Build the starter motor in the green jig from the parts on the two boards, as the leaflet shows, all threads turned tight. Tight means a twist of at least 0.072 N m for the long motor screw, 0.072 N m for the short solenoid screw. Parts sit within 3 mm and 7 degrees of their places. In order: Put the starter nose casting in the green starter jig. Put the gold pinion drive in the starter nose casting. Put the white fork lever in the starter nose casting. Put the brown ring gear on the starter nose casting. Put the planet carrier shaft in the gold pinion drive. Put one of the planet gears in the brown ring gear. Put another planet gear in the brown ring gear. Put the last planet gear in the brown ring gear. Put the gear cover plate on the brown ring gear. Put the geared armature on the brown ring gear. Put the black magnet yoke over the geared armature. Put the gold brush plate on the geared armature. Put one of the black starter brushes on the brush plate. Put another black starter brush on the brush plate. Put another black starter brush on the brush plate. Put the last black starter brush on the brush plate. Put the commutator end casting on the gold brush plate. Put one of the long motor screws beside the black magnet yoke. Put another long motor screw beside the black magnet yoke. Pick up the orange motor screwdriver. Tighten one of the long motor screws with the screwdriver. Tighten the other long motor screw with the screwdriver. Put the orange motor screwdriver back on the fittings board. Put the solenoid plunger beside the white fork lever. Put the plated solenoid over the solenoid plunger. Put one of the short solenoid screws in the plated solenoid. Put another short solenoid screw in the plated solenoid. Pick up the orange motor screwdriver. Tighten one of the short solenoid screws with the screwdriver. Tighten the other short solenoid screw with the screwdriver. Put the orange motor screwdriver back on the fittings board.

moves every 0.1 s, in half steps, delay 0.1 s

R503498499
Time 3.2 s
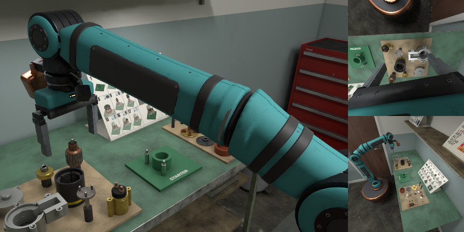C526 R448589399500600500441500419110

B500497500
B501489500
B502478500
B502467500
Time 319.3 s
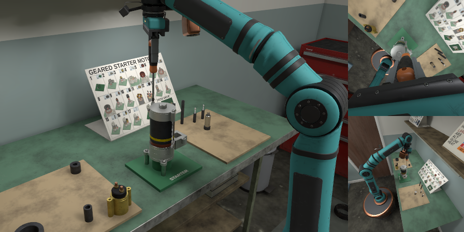C526 R487567490501600500484500599031

R503488499500464500500
R503492499499414502500
R503496499499384502500
R501498498500374500500
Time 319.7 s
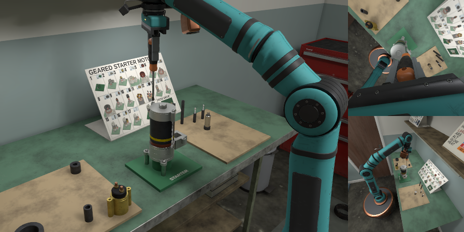C526 R487566490501600500459501591031

R501498498502372501500
R500496496502374501500
R502496497500374500500
R501496498500374500500
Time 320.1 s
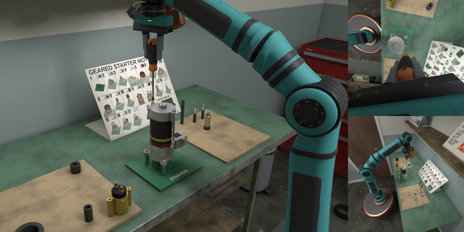C526 R487566490500600500405500531031

R501498498500372500500
R503498499500372500500
R504498497500372500500
R504498497499374502500
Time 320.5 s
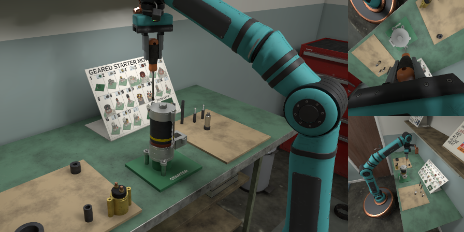C526 R487566490501600501413501450031

R502498497497374501500
R503496499498372499500
R503496499500372500500
R503498499500372500500
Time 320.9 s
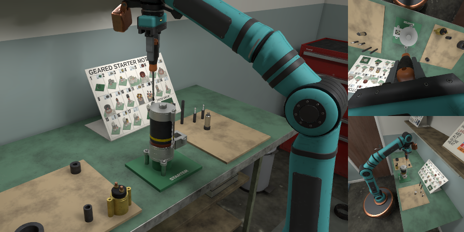C526 R487566489501600500478501402031

R504498497497374501500
R503498499498374499500
R503496499498372499500
R503496499500372500500
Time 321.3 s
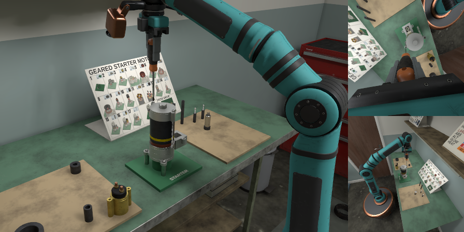C526 R487566489500600500557500418031

R504496497500372500500
R503498499498374499500
R503498499498376499500
R502498501498410499500
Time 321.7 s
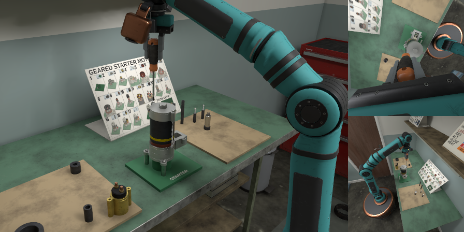C526 R487566489500600500599500487031

R503500499500454500500
R501502498
R502506497
R501506498
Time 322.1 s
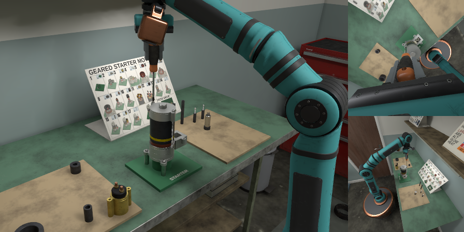C526 R487567490500600500598500517031

hold
hold
R503500499501546498500
R503500499500594500500
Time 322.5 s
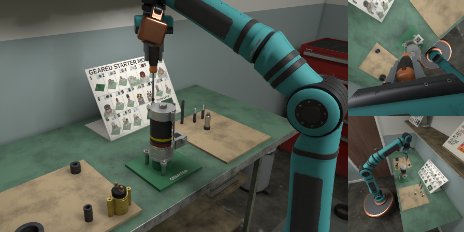C526 R487567489500600500599500516031

R503500499500624500500
R503500499500628500500
R502500497503628499500
R502500497503630499500
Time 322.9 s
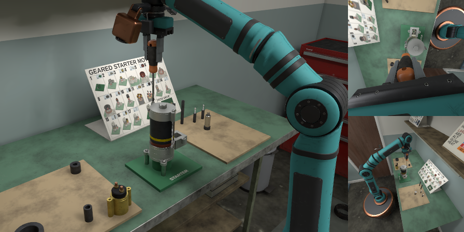C526 R487567490500600500582500443031

R502500497501630498500
R503500499500630500500
R503500499500630500500
R503500499500630500500
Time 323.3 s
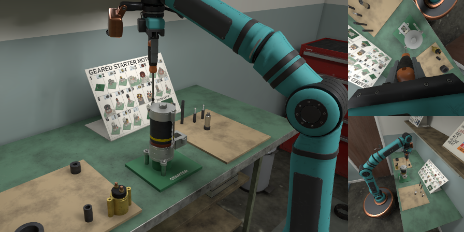C526 R487567489500600500513500401031

R501500498500630500500
R501500498501628498500
R502500497501628498500
R501500498500630500500
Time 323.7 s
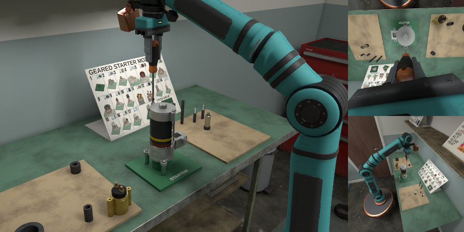C526 R487567490500600500435500424031

R503500499500630500500
R501500498500628500500
R501500498500628500500
R501500498500628500500
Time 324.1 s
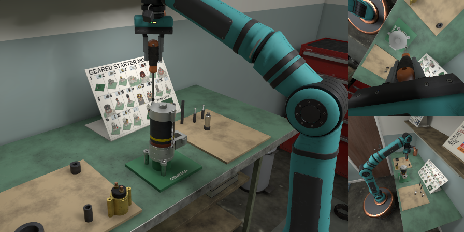C526 R487567490500600500400500498031

R501500498500628500500
R501500498500628500500
R501500498500628500500
R503500499500628500500
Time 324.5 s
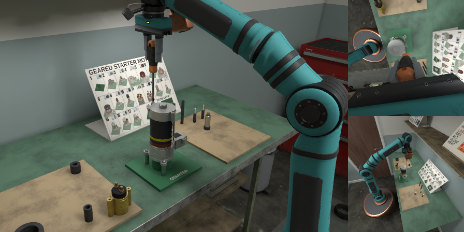C526 R487567490501600500432500573031

R503500499500624500500
R503494499500584500500
R503490499500532500500
R501488498500464500500
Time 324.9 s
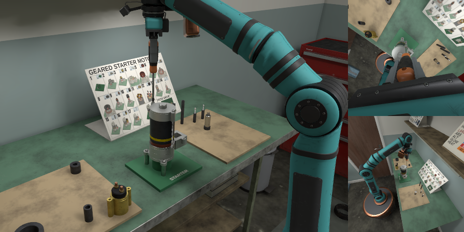C526 R487567490501600500492500600031

R501492498500412500500
R501496498500382500500
R501498498500374500500
R501498498499374502500
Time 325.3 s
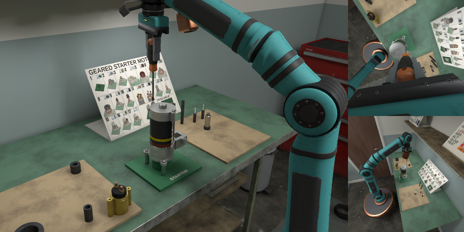C526 R487566490501600500440501580031

R501496498499374502500
R503496499500374500500
R504498497500374500500
R502498497500372500500
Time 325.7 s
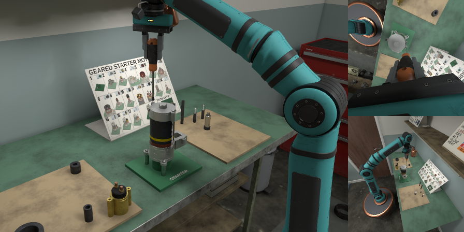C526 R487566490501600500401501511031

R502498497499372502500
R501496498499372502500
R503498499499374502500
R503498499500374500500
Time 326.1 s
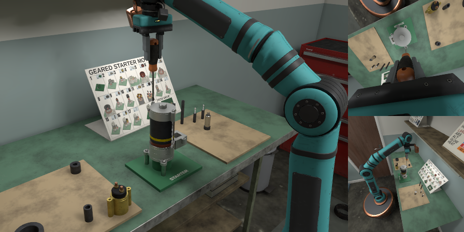C526 R487566489501600500425501433031

R504498497500372500500
R504496497500372500500
R504496497497372501500
R503496499498374499500
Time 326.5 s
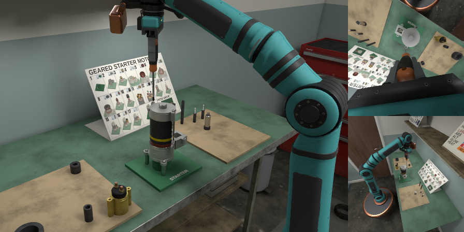C526 R487566489501600501499501400031

R503498499498374499500
R503498499500372500500
R503498499498372499500
R503496499498372499500
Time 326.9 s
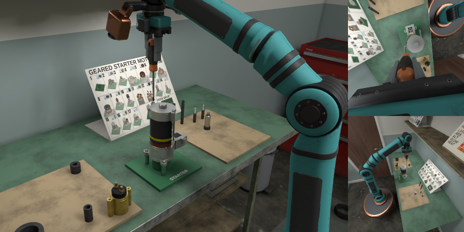C526 R487566489500600501573500432031

R503496499498374499500
R503496499500376500500
R503498499500410500500
R501500498500454500500
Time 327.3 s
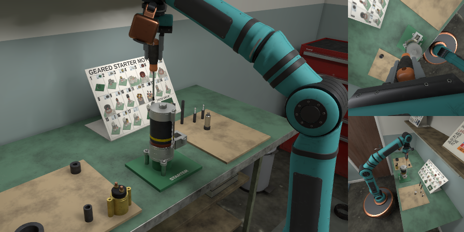C526 R487566489500600500600500506031

R501504498
R501508498
hold
R503502499
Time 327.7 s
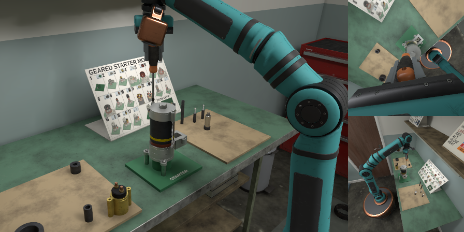C526 R487567489500600500598500517031

hold
hold
R503500499500546500500
R501500498500592500500
R501500498500622500500
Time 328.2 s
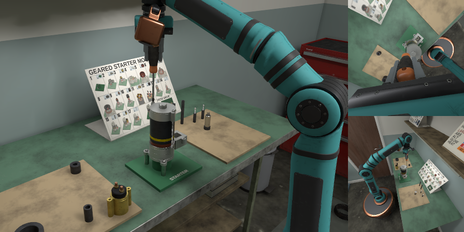C526 R487568489500600500600500501031

R501500498501626498500
R504500497502626501500
R504500497502626501500
R504500497502628501500
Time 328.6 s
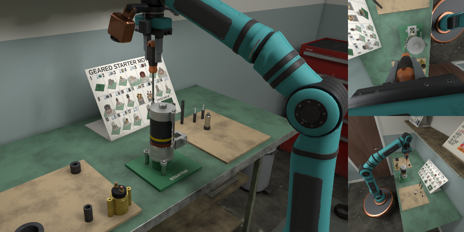C526 R487568489500600500570500428031

R501500498500628500500
R501500498500626500500
R501500498500626500500
R501500498500626500500
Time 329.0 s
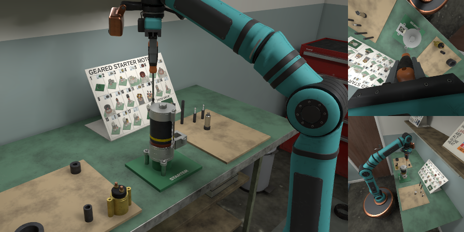C526 R487568489500600500495500400031

R501500498500626500500
R501500498500626500500
R501500498500626500500
R501500498500626500500
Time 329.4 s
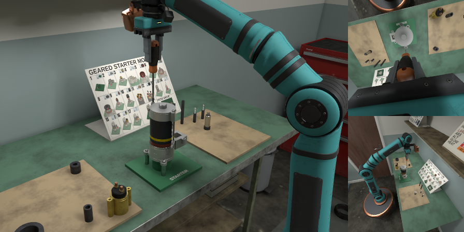C526 R487568490500600500423500436031

R501500498500626500500
R501500498500628500500
R501500498500628500500
R501500498500626500500
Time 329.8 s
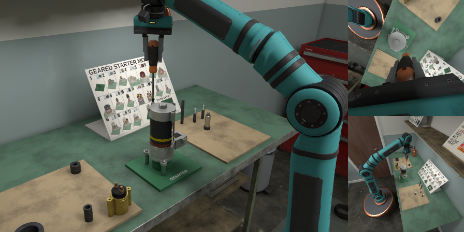C526 R487568490500600500401500513031

R501500498500618500500
R501500498500580500500
R501500498500538500500
hold
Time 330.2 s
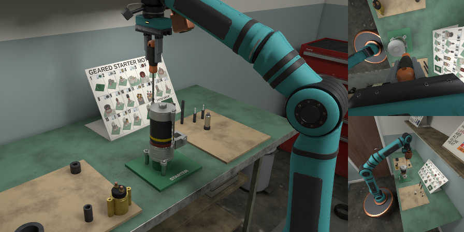C526 R487568490501600500429500570031

hold
hold
R501492498499482502500
R501486498499468502500
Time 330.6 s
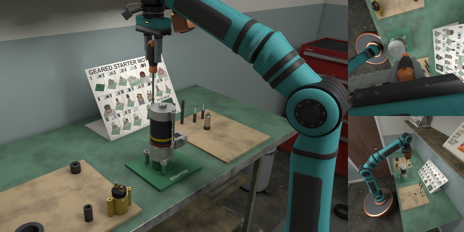C526 R487568490501600500430501571031

R501484498499472502500
R503490499502486501500
hold
hold
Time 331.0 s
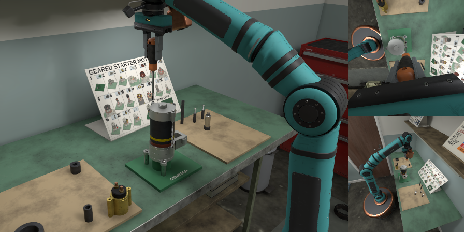C526 R487566490500600500420500560031

hold
R502494497500490500500
R504492497500476500500
R505486496500454500500
R506484494498436499500
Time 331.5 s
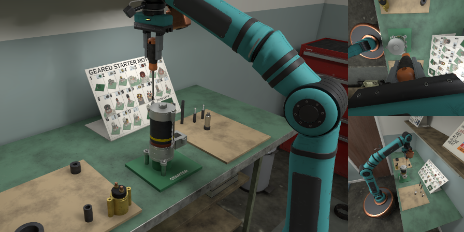C526 R487565490500600500416500554031

R509482491500422500500
R511484488500414500500
R514488487499410502500
R515490485499408502500
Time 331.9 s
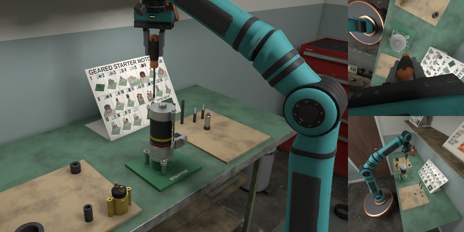C526 R488563488501600500401501510031

R515494485500408500500
R517494482500408500500
R518494480500410500500
R520496481499410502500
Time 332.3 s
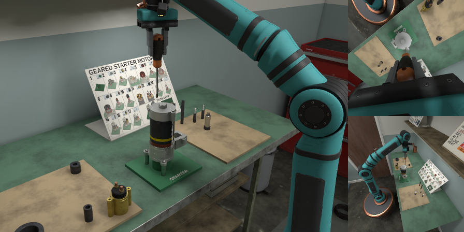C526 R491562486501600500412501452031

R520496481499408502500
R520496481500408500500
R521494479500408500500
R521496479500408500500
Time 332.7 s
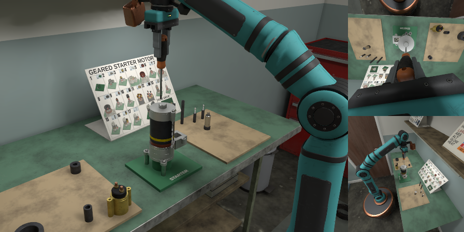C526 R494562482500600500455500411031

R520496481498408499500
R520496481498408499500
R518496480500408500500
R518496480499408502500
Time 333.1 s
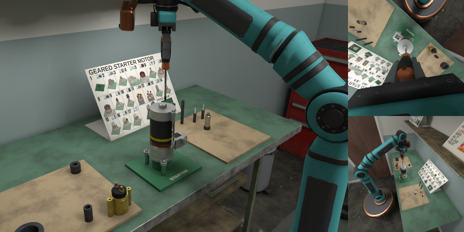C526 R497561479501600500513500401031

R520496481500410500500
R519496483498410499500
R517498482498408499500
R515500485498408499500
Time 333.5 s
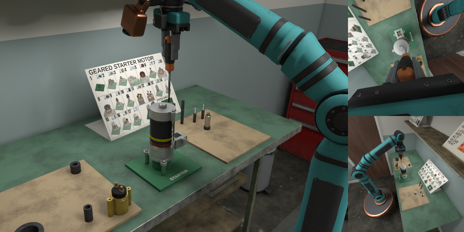C526 R501561476500600500567500425031

R514504487500408500500
R514506487500410500500
R511508488500414500500
R509510491500420500500
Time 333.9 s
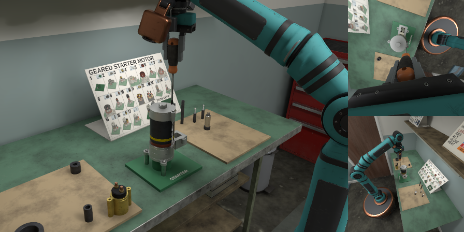C526 R503562473500600500597500476031

R505510496500438500500
R504508497500458500500
R504502497500480500500
hold
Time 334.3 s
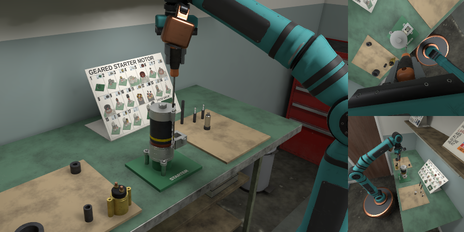C526 R504564472500600500598500519031

hold
hold
R501498498500498500500
hold
hold
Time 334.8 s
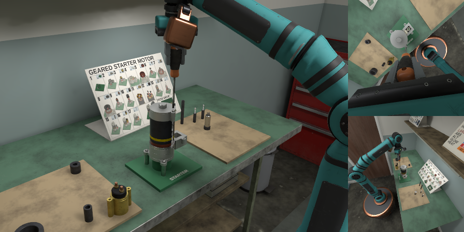C526 R504565472500600500597500523031

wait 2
R503502499
R503506499
R503510499
R503508499
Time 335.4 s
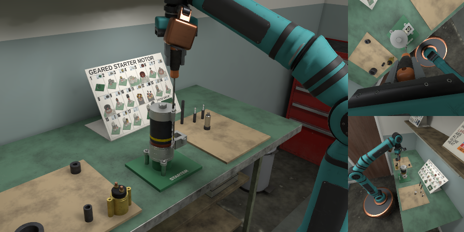C526 R504565472500600500597500523031

R503504499
R503502499500500500500
hold
hold
R503502499500546500500
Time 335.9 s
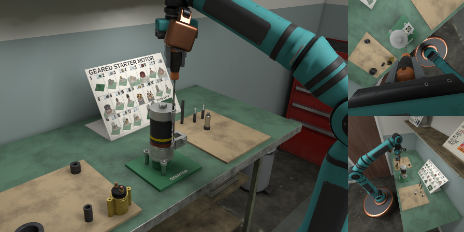C526 R504566472500600500597500523031

R503502499501590498500
R503502499501620498500
R503502499501624498500
R503502499500626500500
